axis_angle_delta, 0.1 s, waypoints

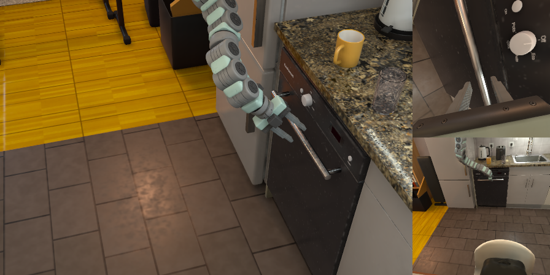R 127 444 709, -37 62 -69, -44 54 72, 46. Base. Camera 1392 694 1811, -68 -30 -67, -41 91 0

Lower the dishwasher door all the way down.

position: -0.2 0.0 -0.4; rotation: 0.79 0.09 0.61 1.3
base: 0.0 0.0 0.0
